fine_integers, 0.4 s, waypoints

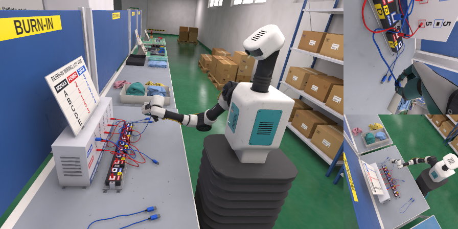R 419 -556 975, -31 -72 -63, 95 -21 -22, 0, tips 16 36 124, 21 57 126, 6 45 62, -10 43 56, -22 42 51. Base. Camera 402 738 1619, -9 -89 -44, -100 6 8
41880,-55600,97531,18939,16967,-11046,0,1575,3637,12395,2117,5684,12630,648,4517,6232,-1011,4340,5565,-2200,4215,5068,0,0,0

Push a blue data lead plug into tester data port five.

47688,-54543,102566,13352,19467,-13054,0,2116,6725,10939,2247,2450,10928,647,4478,6283,-1059,4318,5563,-2158,4211,5070,0,-10,1
